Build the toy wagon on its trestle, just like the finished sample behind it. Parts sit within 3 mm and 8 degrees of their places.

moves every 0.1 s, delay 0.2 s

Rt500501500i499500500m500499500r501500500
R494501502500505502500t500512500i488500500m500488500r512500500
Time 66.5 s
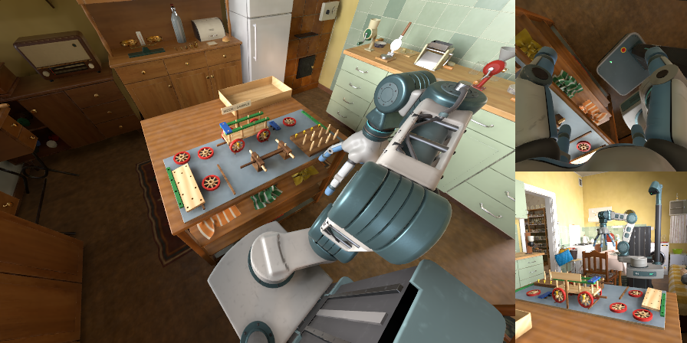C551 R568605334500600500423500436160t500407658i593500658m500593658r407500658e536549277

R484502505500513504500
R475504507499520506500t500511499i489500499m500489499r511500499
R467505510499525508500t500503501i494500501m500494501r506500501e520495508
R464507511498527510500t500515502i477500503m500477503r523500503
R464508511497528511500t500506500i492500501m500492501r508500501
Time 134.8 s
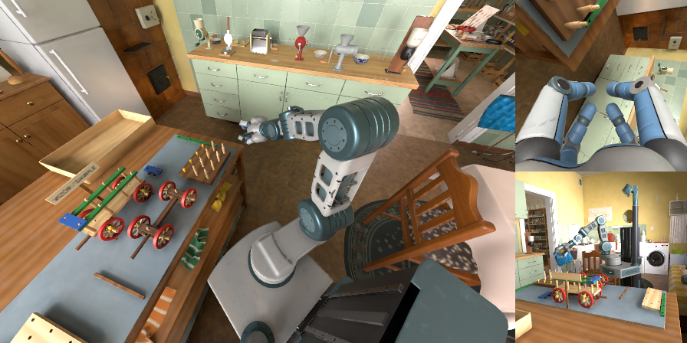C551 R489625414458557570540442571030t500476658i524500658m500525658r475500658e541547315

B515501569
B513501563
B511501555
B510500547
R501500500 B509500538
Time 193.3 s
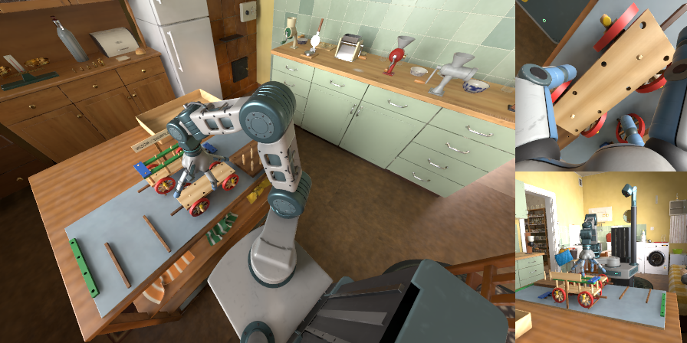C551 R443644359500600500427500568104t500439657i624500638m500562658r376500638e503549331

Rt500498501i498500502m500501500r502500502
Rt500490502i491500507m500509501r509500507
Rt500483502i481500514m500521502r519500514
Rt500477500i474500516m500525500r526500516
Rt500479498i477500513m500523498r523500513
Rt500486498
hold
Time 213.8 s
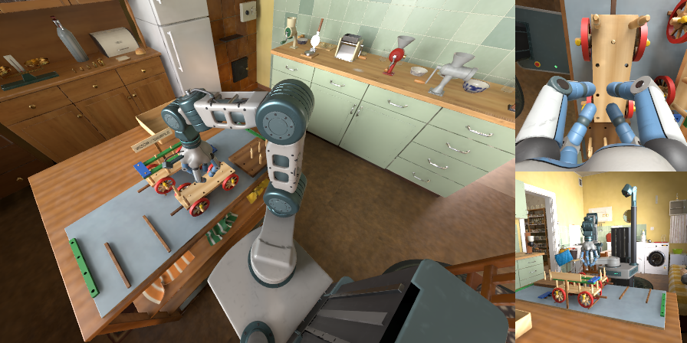C551 R451631359499600500495500600030t500475657i525500657m500525657r476500657e513546327

R540509551
R539510551500500499500e506506516
R539511550
R540512550
R539514549
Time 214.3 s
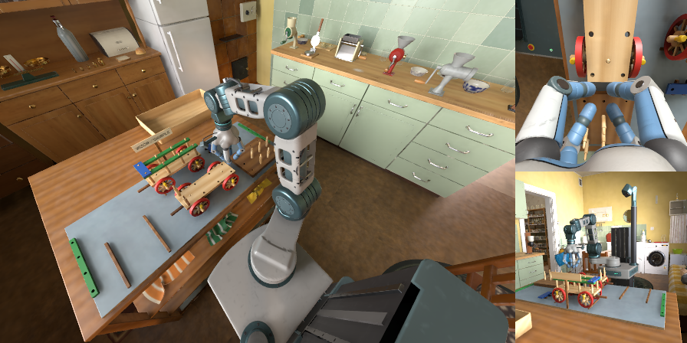C551 R472636386500600499495501600030t500475657i525500657m500525657r476500657e517549334

R537516548
R532516541
R524514531
R513508517
R504503506
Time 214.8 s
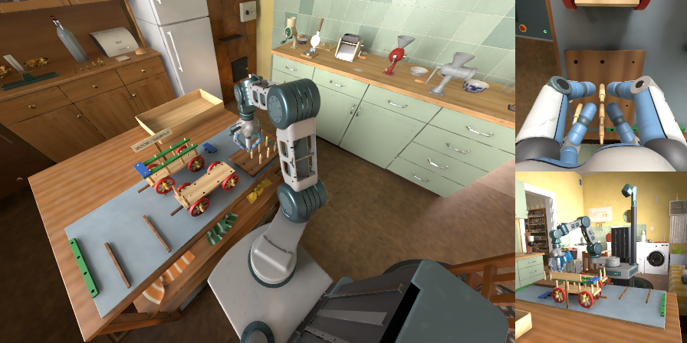C551 R490643408500600499495501600030t500475657i525500657m500525657r476500657e518554347

hold
hold
hold
hold
hold
R499500500
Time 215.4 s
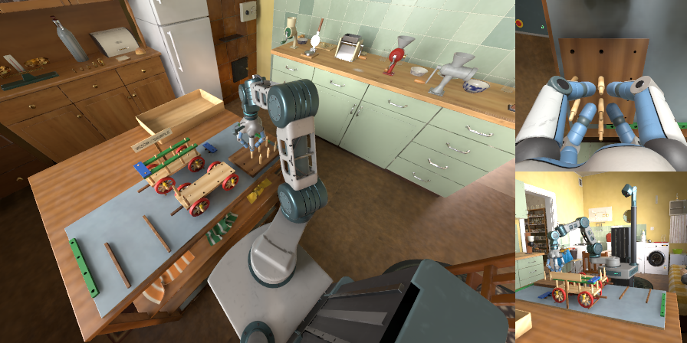C551 R491644410500600500495500600030t500475657i525500657m500525657r476500657e518554348

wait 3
R500509499
R499518499
R499521500
R500519500
R500515499500501500500
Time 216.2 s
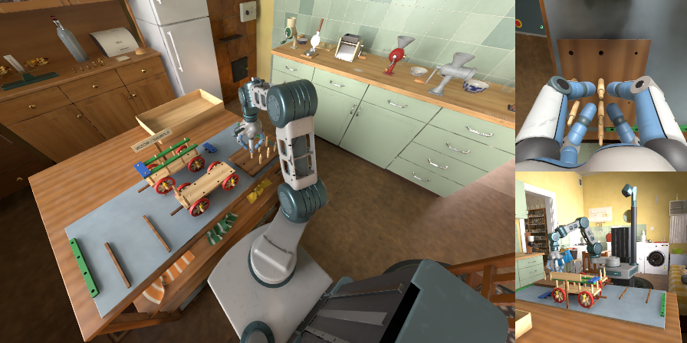C551 R491649410500600500495500600030t500475657i525500657m500525657r476500657e517555350

R500511499
R500506500
hold
hold
Rt500506500i495500500m500494500r505500500
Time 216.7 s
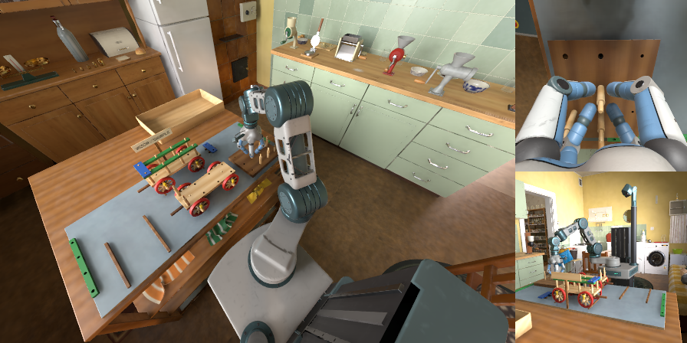C551 R491655410500600500496500600030t500475657i525500657m500525657r476500657e517556351

Rt500512500i489500500m500488500r511500500
Rt500512500i489500500m500488500
Rt500502499i497500499m500497499r502500499
Rt500506497i490500496m500490495r509500496
Rt500511494i484500491m500482490r517500491
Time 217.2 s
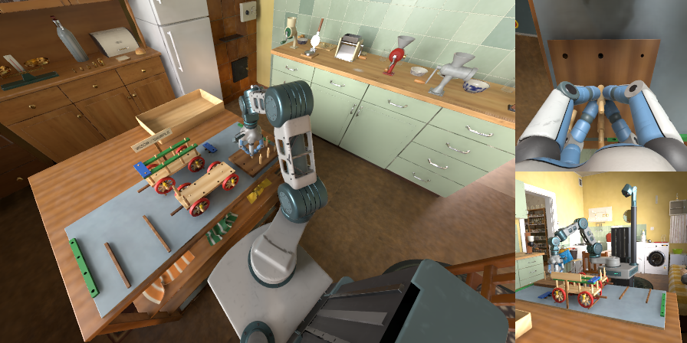C551 R491655410500600500496500600011t500486658i515500657m500515658r484500657e517556351

Rt500515492i479500488m500478487r521500488
Rt500511494i484500491m500483490r516500491
Rt500509495i488500493m500486492r513500493
Rm500486493
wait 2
R500482500
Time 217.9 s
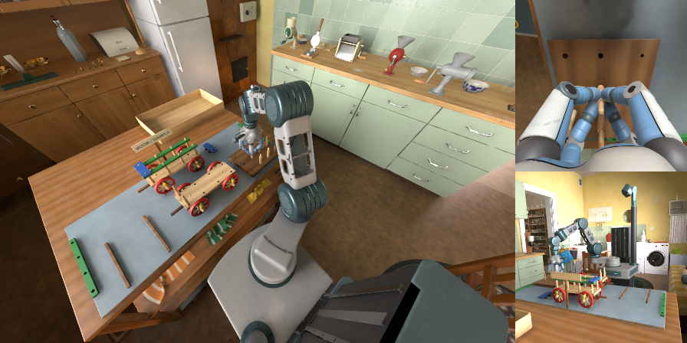C551 R491655410500600500496500600007t500487656i513500656m500513656r487500656e517556351

R498463499e507493487
R490457492i486500492m500485491
R481463483t500511494i484500491m500483490r516500491
R468469473t500512493i482500489m500481488r518500489
R460473465t500513493i481500489m500480488r519500489
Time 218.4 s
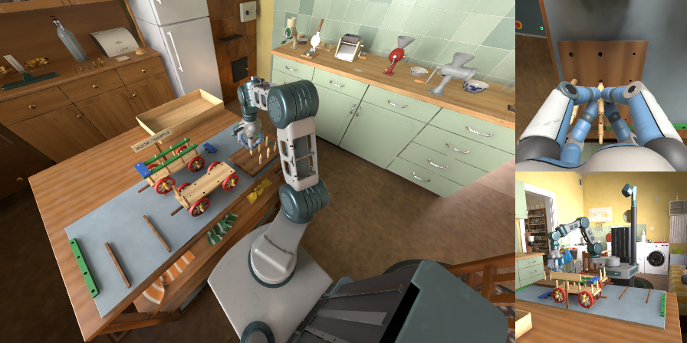C551 R488641408500600500496500600007t500487656i513500656m500513656r487500656e518553345

R455480460499500500500
R453486459
R452491459
R452494458
R451497458
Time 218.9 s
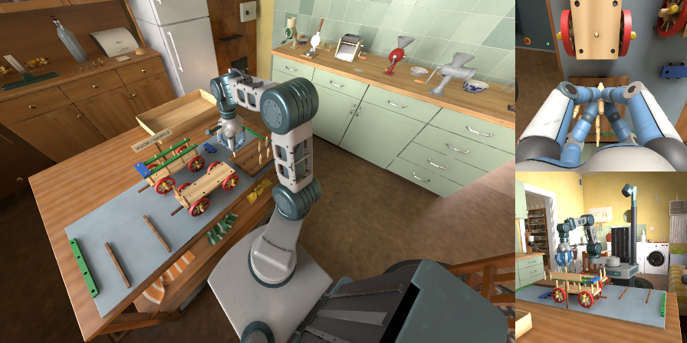C551 R466630389500600500496500600007t500487656i513500656m500513656r487500656e512549335

R451499458
R452502458
R454506459
R461509466e478505500
R470510474
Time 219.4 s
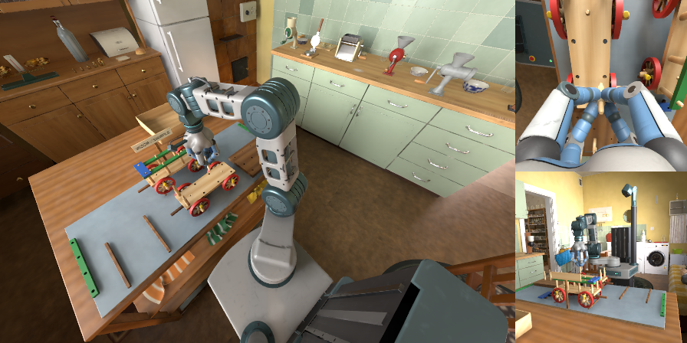C551 R441630367500600500496500600007t500487656i513500656m500513656r487500656e500548332

R484506486
Rt500511494i485500491m500483490r516500491
Rt500508496i488500494m500487493r513500494
hold
Ri488500493r513500493
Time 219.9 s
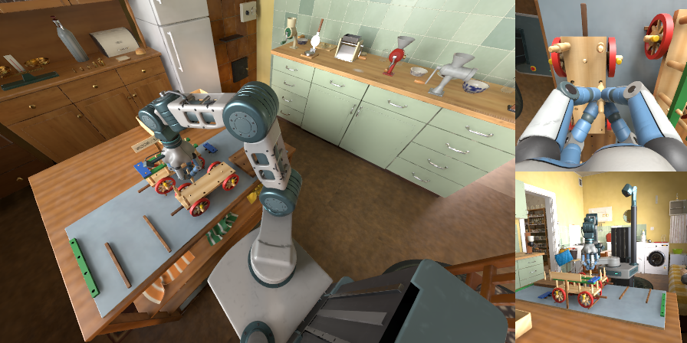C551 R430633357500600500496500600007t500487656i513500656m500513656r487500656e495550332

R500500500
hold
R501500500
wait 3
R501505500
R501510501501499499500
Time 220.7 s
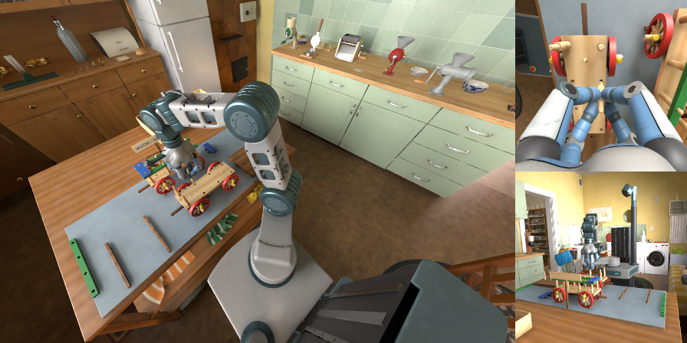C551 R430633357500600500496500600007t500487656i513500656m500513657r487500656e495550332

R501511501
R500510500
R501512499
R501514500
R500510500
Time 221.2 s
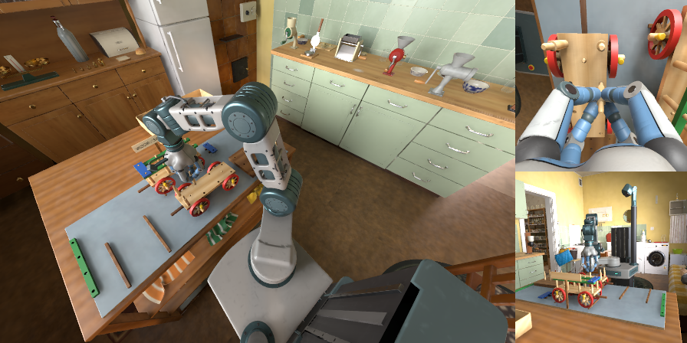C551 R431638358501600500495500600007t500487656i513500656m500513657r487500656e494550333

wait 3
Rt500507497i491500496m500490495r510500495
R500500500t500502499i497500498m500496498r504500498
Rt500499500i501500500m500501500r499500500
Rt500497500i503500500m500503500r497500500
Rt500495500i505500500m500505500r495500500
Rt500490500i510500500m500510500r490500500
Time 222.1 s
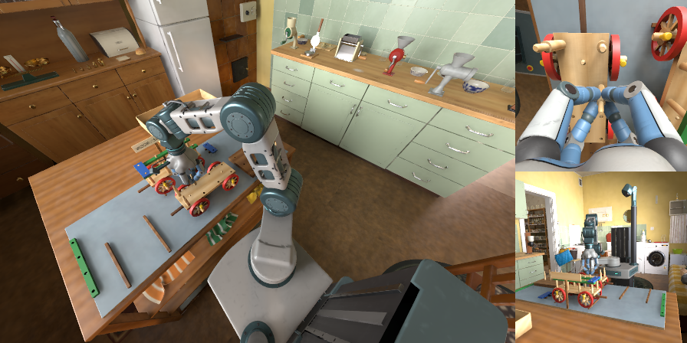C551 R431641358501600500495500600010t500485657i515500656m500515657r485500657e493551333

Ri508500501m500508501r492500501
Rt500495501
Rm500502500
hold
hold
